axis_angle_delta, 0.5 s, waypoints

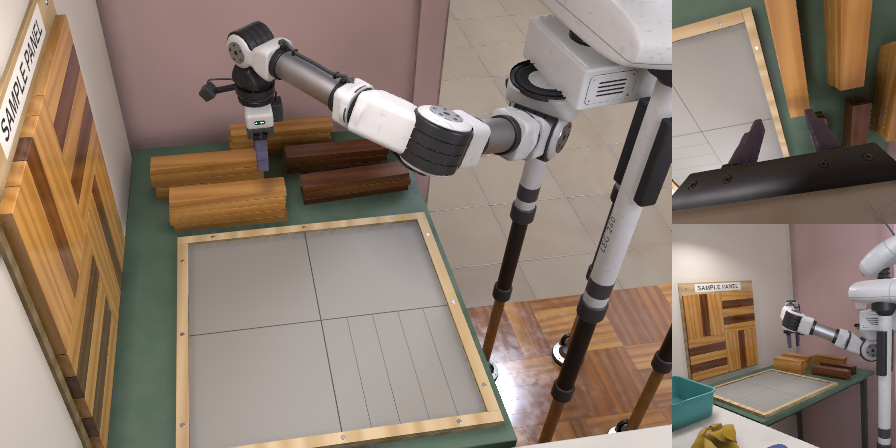R 745 -108 176, 0 1 -100, -9 -100 -1, 57. Base. Camera 904 984 977, -20 -72 -67, -96 27 0

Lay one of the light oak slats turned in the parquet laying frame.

position: 3.7 -3.5 -5.4; rotation: -0.12 -0.47 -0.88 0.9
